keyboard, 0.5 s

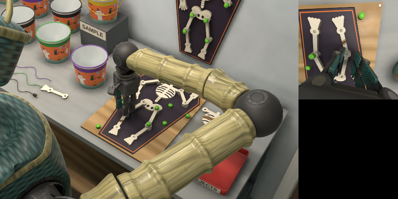R -38 1004 980, 0 100 0, -60 0 80, 27. Camera 1057, 3 70 71, 100 -5 0

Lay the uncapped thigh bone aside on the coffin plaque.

> d27 w18 q4
